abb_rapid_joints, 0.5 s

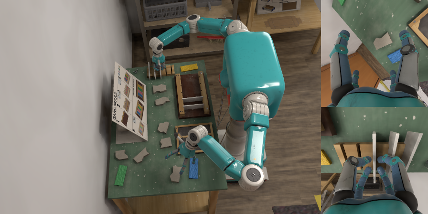R joints 58 51 -53 83 74 -91 81, 522 -306 31, 0 0 -100, 75 -67 0, 24, tips 0 -19 123, 19 0 123, 0 19 123, -19 0 123. L joints 20 85 -13 133 -116 87 -41, 399 425 146, 43 18 -89, 4 -98 -18, 126, tips 0 73 123, 73 0 123, 0 -73 123, -73 0 123. Torso joints 445. Base. Camera 348 1031 1509, 9 -56 -82, -99 -1 -11
T_ROB_R: MoveAbsJ [57.8,51.0,-52.8,83.2,73.7,-91.0,80.9], vmax, fine, tool0;
T_ROB_R: g_MoveTo 24.0;
T_ROB_R: Set_thumb [0.0,-18.7,123.0];
T_ROB_R: Set_index [18.5,0.0,122.7];
T_ROB_R: Set_middle [0.0,18.7,123.2];
T_ROB_R: Set_ring [-19.0,0.0,122.9];
T_ROB_L: MoveAbsJ [19.7,84.8,-13.0,132.8,-116.3,87.5,-40.8], vmax, fine, tool0;
T_ROB_L: g_MoveTo 126.1;
T_ROB_L: Set_thumb [0.0,72.7,123.1];
T_ROB_L: Set_index [72.8,0.0,123.1];
T_ROB_L: Set_middle [0.0,-72.8,123.1];
T_ROB_L: Set_ring [-72.8,0.0,123.1];
Set_torso [444.6];
Set_base [0.0,0.0,0.0];

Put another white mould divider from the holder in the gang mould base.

T_ROB_R: MoveAbsJ [57.3,50.8,-53.0,83.1,73.3,-90.5,80.9], vmax, fine, tool0;
T_ROB_R: g_MoveTo 13.9;
T_ROB_R: Set_thumb [0.0,-13.2,123.0];
T_ROB_R: Set_index [15.0,0.0,122.7];
T_ROB_R: Set_middle [0.0,14.2,123.2];
T_ROB_R: Set_ring [-15.0,0.0,122.9];
Set_base [0.1,0.0,0.0];
